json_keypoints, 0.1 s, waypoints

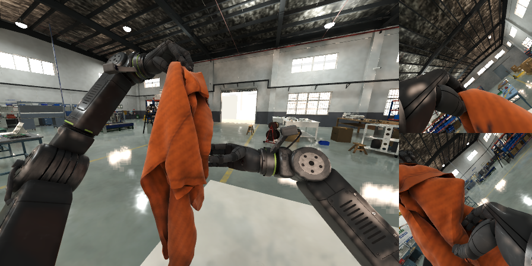R 404 164 1318, -76 65 0, 65 76 1, 36, tips 12 15 104, 18 64 105, 4 63 105, -10 65 102, -23 66 92. L 410 224 1511, 12 -81 -57, -8 56 -82, 0, tips 14 -32 105, 19 -44 106, 4 -42 106, -10 -38 103, -24 -40 92. Base. Head 28 10. Camera 136 46 1423, 87 46 -18, 47 -88 0
{"right": {"points": [496.1, 86.2, 1318.5, 386.3, 142.2, 1318.3, 422.7, 185.2, 1318.6], "thumb": [12.5, 14.7, 104.4], "index": [17.5, 63.8, 105.2], "middle": [3.6, 63.4, 104.9], "ring": [-10.2, 64.5, 102.1], "little": [-23.3, 65.9, 91.6]}, "left": {"points": [396.6, 321.8, 1579.8, 409.7, 229.8, 1503.2, 411.3, 218.5, 1519.6], "thumb": [13.7, -31.8, 104.7], "index": [18.8, -43.5, 106.0], "middle": [4.3, -42.4, 105.6], "ring": [-10.4, -38.3, 102.5], "little": [-23.6, -39.8, 91.6]}, "base": [0.0, 0.0, 0.000], "head": [0.487, 0.174]}

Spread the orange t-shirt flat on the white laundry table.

{"right": {"points": [498.0, 93.2, 1316.3, 388.4, 149.4, 1316.0, 424.5, 192.0, 1316.3], "thumb": [13.1, 15.4, 103.8], "index": [17.5, 63.5, 106.1], "middle": [3.6, 63.0, 104.2], "ring": [-10.2, 64.4, 102.1], "little": [-23.2, 66.2, 91.7]}, "left": {"points": [395.8, 321.5, 1579.9, 409.6, 229.5, 1503.5, 411.3, 218.2, 1519.9], "thumb": [18.9, -70.7, 80.6], "index": [14.9, -19.0, 92.8], "middle": [4.3, -29.8, 99.1], "ring": [-10.4, -38.9, 102.4], "little": [-23.5, -39.8, 91.6]}, "base": [-0.1, 0.7, 0.001], "head": [0.487, 0.177]}
